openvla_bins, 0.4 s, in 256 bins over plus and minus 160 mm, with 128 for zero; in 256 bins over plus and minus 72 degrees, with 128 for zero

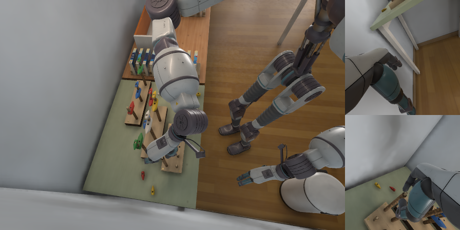R -43 177 700, 2 48 88, -95 27 -13, 12, tips 24 35 133, 26 80 135, 9 54 93. L 422 324 897, 8 46 89, 96 -28 6, 119, tips 21 14 152, 30 -130 154, 6 -130 154. Base. Camera 1627, -8 -46 -89

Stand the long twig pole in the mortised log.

129 129 130 128 128 128 12 128 131 128 128 125 128 128 128 128 128 128 128 128 128 128 255 128 128 128 128 128 128 128 128 128 128 128 128
